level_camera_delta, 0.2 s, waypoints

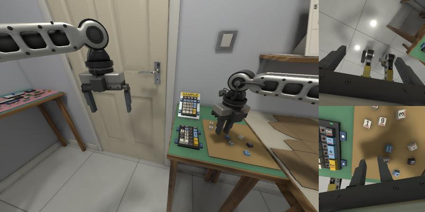R 259 300 333, 0 100 0, 99 0 16, 26. L -165 183 316, 0 100 0, 100 0 0, 110. Base. Camera 355, 0 48 88, 100 0 0

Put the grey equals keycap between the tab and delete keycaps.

R534499491500449500500 L500500500 B500500500
